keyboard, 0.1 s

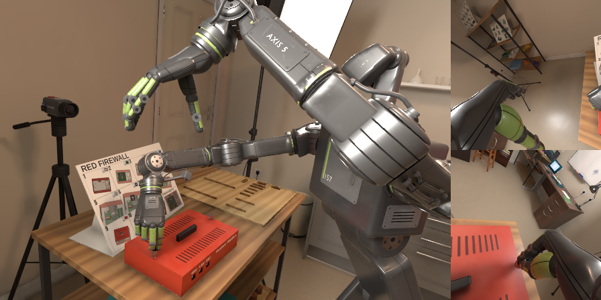R -144 460 670, 0 100 0, 27 0 -96, 0, tips 16 45 123, 24 53 126, 6 50 125, -10 43 56, -22 42 51. L -95 90 486, 0 100 0, 97 0 23, 96, tips 15 12 123, 21 -106 124, 4 -106 125, -13 -107 122, -28 -104 102. Base. Camera 568, 3 25 97, 99 -11 0

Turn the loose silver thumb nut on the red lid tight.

R> e9
